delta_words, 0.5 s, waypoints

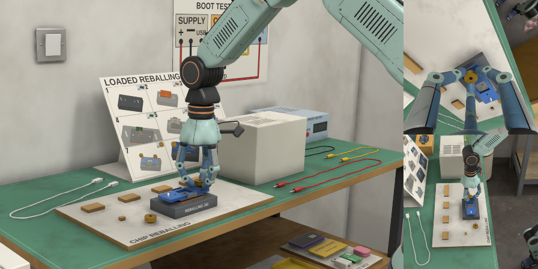R 3 378 1211, 0 100 0, -32 0 -95, 21, tips 0 -18 147, 17 8 147, -16 9 147. Camera 445, 0 22 98, 100 -2 0

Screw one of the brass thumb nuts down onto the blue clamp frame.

R right 0 cw 63 close 15t500506497i490496495m510495496
